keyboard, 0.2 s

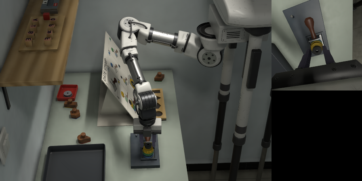R 15 1267 1317, 1 100 -1, 100 -1 -4, 37. Base. Camera 1351, -2 60 80, 100 3 0

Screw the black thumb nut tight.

> a1 q24
